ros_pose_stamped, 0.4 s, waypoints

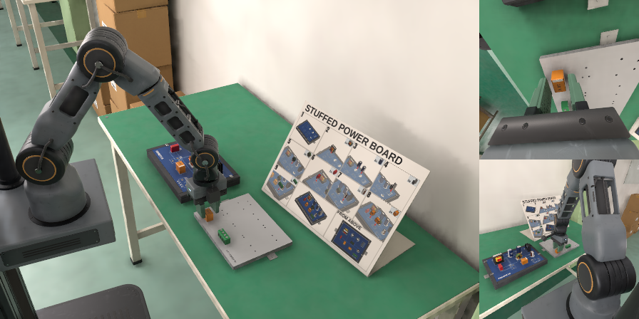R 432 -122 849, 1 0 -100, 99 14 1, 31. Base. Camera 132 -1048 1703, 32 75 -58, 92 -38 1
pose: {position: {x: 0.4320, y: -0.1224, z: 0.8493}, orientation: {x: 0.657, y: 0.754, z: 0.003, w: 0.004}}
gripper: {position: 0.0310}
base: {forward: 0.0000, left: 0.0000, turn_left: 0.000}

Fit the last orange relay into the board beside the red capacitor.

pose: {position: {x: 0.4324, y: -0.1224, z: 0.8325}, orientation: {x: 0.657, y: 0.754, z: 0.003, w: 0.004}}
